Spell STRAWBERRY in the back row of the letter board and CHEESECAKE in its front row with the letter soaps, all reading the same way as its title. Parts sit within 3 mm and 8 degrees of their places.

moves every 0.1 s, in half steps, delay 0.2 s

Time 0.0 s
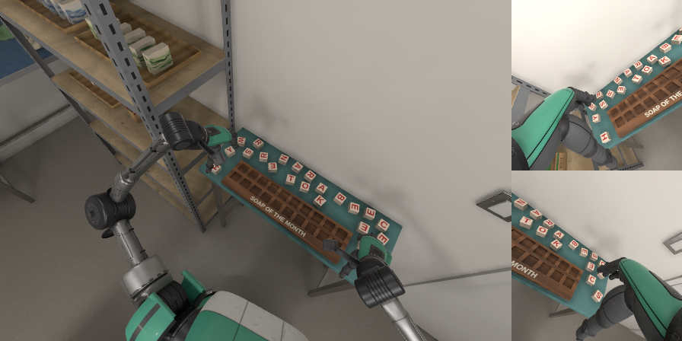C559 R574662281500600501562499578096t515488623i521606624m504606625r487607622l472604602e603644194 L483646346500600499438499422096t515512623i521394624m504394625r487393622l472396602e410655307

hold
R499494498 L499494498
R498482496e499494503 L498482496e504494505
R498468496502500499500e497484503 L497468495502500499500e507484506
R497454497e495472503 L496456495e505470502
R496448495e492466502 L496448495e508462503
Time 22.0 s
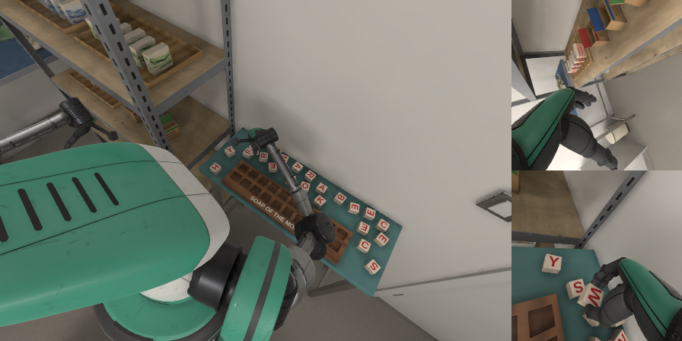C559 R509700394500600501479499598031t515523624i524569625m506569625r490541558l479540553e555670297 L353666377431569478502472404096t515512623i521394624m504394625r487393622l472396602e337616296

R562500410499458501500
R564500409500458500500r500502499l500501499
R564500409500456500500
R562500410499458499500
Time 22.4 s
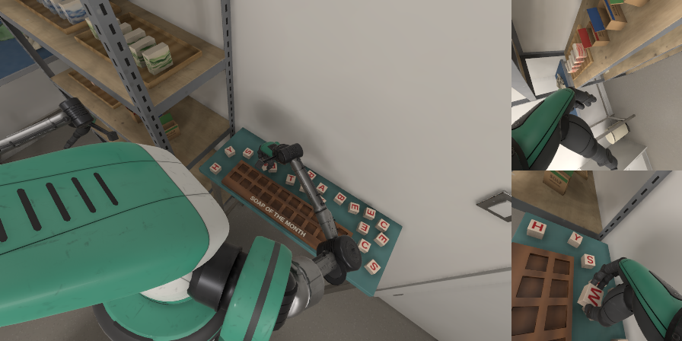C559 R522700375500600500452500588031t515523624i524569625m506569625r490541557l478541552e569668280 L353666377431569478502472404096t515512623i521394624m504394625r487393622l472396602e337616296

R557500416497462500500
R550502426499466501500
R539512446499474501500
R527524465500482500500
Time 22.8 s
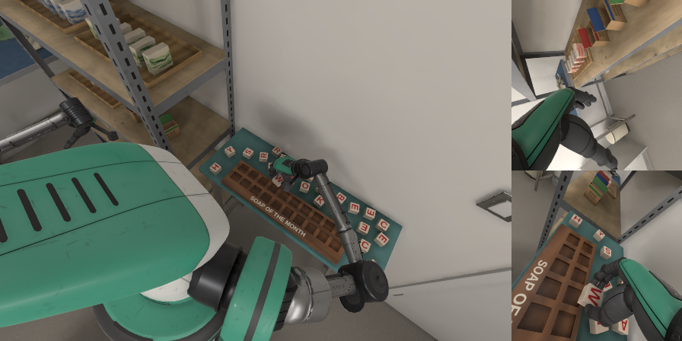C559 R534700357501600500429500570031t515523624i524569625m506569625r490543556l478542551e578661263 L353666377431569478502472404096t515512623i521394624m504394625r487393622l472396602e337616296

R514528483
R505524494
R501516499497500500500
R500510500
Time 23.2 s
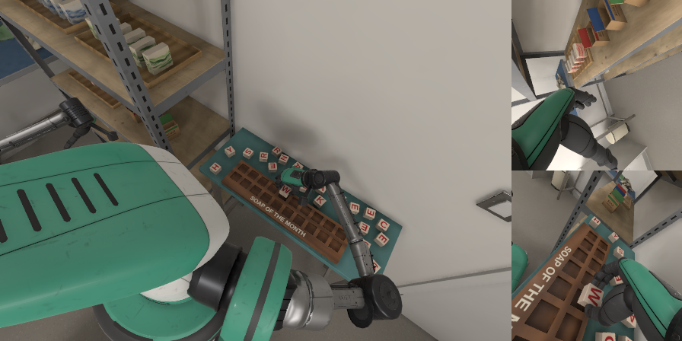C559 R539704349500600500420500560031t515523624i524569625m506569625r490543556l478542551e580658255 L353666377431569478502472404096t515512623i521394624m504394625r487393622l472396602e337616296

hold
hold
hold
R500502500
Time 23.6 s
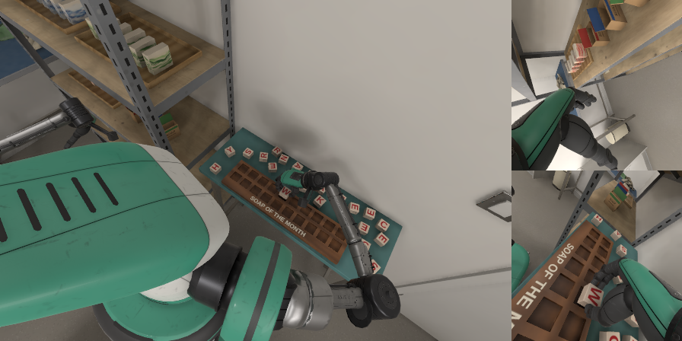C559 R540707349500600499420500559031t515523624i524569625m506569625r490543556l478542551e580659256 L353666377431569479502472404096t515512623i521394624m504394625r487393622l472396602e337616296

R497504500500498500500
R496506499
R499506499
R499510499
R500514500
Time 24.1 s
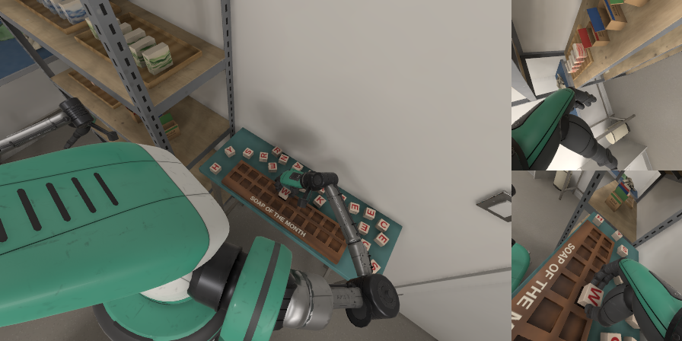C559 R539707348500600499419500559031t515523624i524569625m506569625r490543556l478542551e579659256 L353666377431569478502472404096t515512623i521394624m504394625r487393622l472396602e337616296

R500516500
R500514500
hold
hold
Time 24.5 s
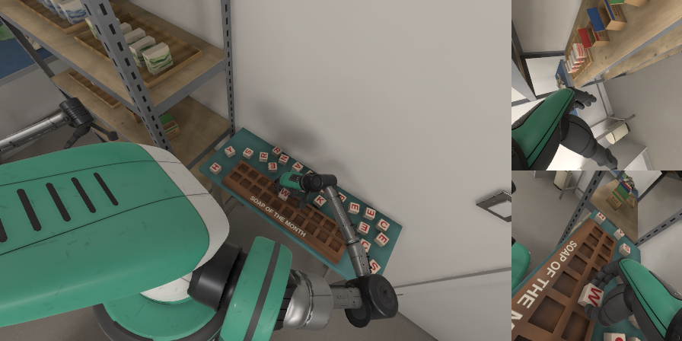C559 R539710348500600499419500559031t515523624i524569625m506569625r490543556l478542551e579660256 L353666377431569479502472404096t515512623i521394624m504394625r487393622l472396602e337616296

hold
R500500500t501508499i500496499m500496499
R500502500t499500500i500499500m500499500
Rt500499500i500501500m500501500
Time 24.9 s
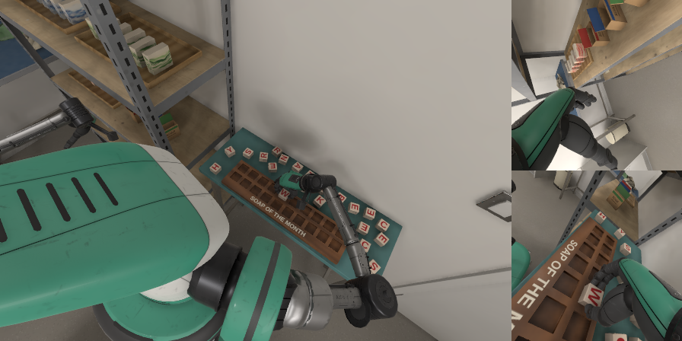C559 R539711348500600499419500559031t515523624i524569625m506569625r490543556l478542551e579660256 L353666377431569479502472404096t515512623i521394624m504394625r487393622l472396602e337616296

Rt500499500i500502500m500502500
R501494499t500498500i500503500m500503500
R501484499t500498500i500503500m500503500
R500472500t500492500i500508500m500509500r500498504l500499503
R500466503501500499500t500493500i500508500r500499503
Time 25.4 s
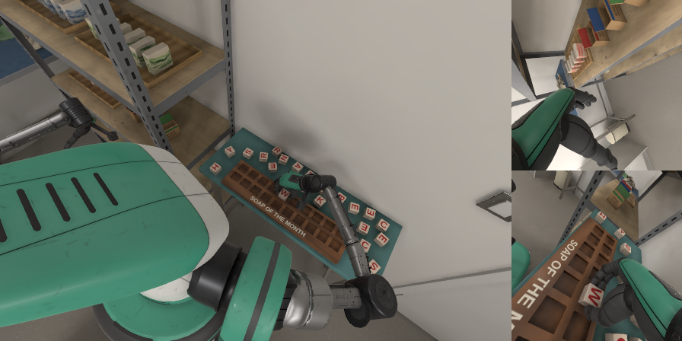C559 R539711348500600499419500559036t515520625i524571625m506571626r490543556l478542551e579660256 L353666377431569479502472404096t515512623i521394624m504394625r487393622l472396602e337616296

R508468515506502497500t500495500r500498507l501498506
R517472532507504496500l500499503
R529484557511506491500r500500504l500500503
R536494578517508488500r500500502l500500502
